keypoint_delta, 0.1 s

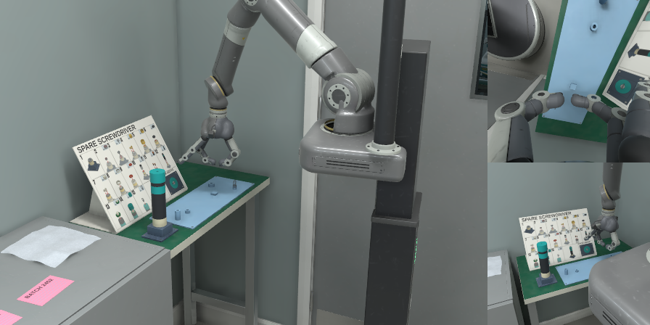R -92 768 2123, -4 100 0, -97 -4 24, 10, tips 0 -20 157, 30 121 160, 0 14 158, -30 121 160. Base. Camera 899, 0 34 94, 100 0 0

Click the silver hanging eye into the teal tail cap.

R531520547502501498495500509t500499501i500505496m500504502r500504497 B500500500
